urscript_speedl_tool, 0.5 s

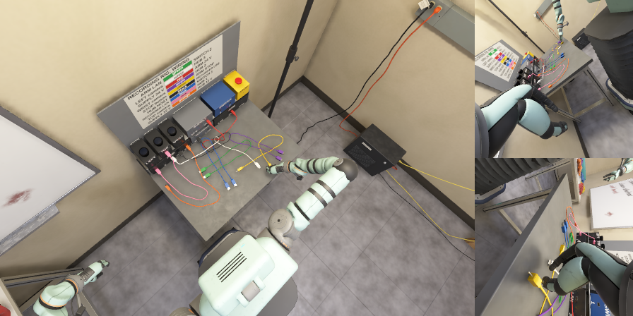R 254 1267 419, -19 83 52, -94 0 -35, 6, tips 13 27 103, 13 55 104, 6 36 61. L -452 1067 -75, 0 100 0, -53 0 -85, 13, tips 13 -22 104, 13 -57 105, 5 -37 62. Base. Camera 1304, 5 94 34, 100 -6 0

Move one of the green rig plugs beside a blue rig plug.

speedl(in_tool([-0.046, 0.098, -0.034, 0.22, 0.17, 0.37]), a=5) # right
rq_move(228) # right
set_thumb([-0.001, 0.001, 0.001]) # right
set_index([-0.001, -0.004, 0.001]) # right
set_middle([-0.001, 0.000, 0.000]) # right
speedl(in_tool([-0.001, 0.001, 0.001, 0.00, 0.00, 0.00]), a=5) # left
rq_move(215) # left
set_thumb([0.000, 0.000, 0.000]) # left
set_index([0.000, 0.000, 0.000]) # left
set_middle([0.000, 0.000, 0.000]) # left
set_base([0.000, 0.000, 0.000])
